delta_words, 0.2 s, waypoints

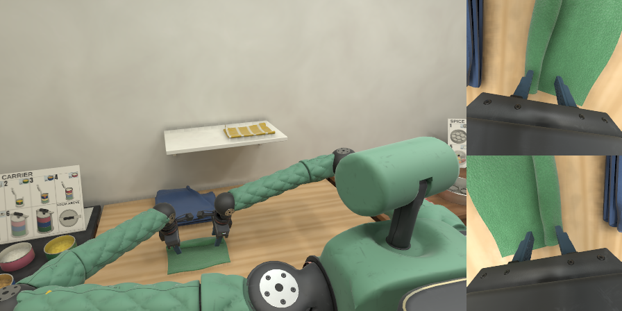R -92 802 957, -24 95 21, -24 -27 93, 44. L -245 803 917, 10 95 30, 24 27 -93, 44. Base. Camera 850, -1 41 91, 100 2 0

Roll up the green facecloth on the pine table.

R right 3 up 7 near 17 tipnear 7 tipright 2 close 3 L right 6 up 6 near 17 tipnear 7 tipright 2 B500500500
